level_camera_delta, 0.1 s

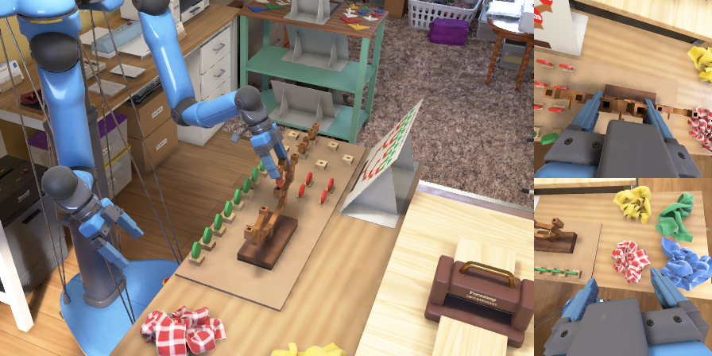R -302 936 1000, 62 78 -9, -14 0 -99, 94. L 63 954 1371, 43 86 -26, -39 -8 -92, 71. Base. Camera 1204, 2 59 81, 100 -3 0

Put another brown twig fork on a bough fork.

R500500500 L501512499500500500490 B500500500
